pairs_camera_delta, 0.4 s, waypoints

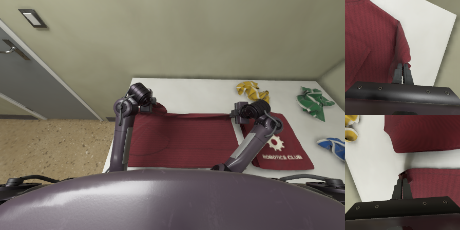R 357 1 689, 0 12 99, -2 99 -12, 2. L -123 -53 643, 0 13 99, 1 -99 13, 3. Base. Head 0 57. Camera 1452, 0 -54 -84

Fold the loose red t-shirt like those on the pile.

R: position x=+0 y=+10 z=-8 rotation rx=+3.0 ry=+0.0 rz=+0.1 grip=-2 | L: position x=-1 y=+23 z=-18 rotation rx=+2.8 ry=+0.2 rz=-0.2 grip=-2 | base forward=+0 left=+0 turn_left=+0.0
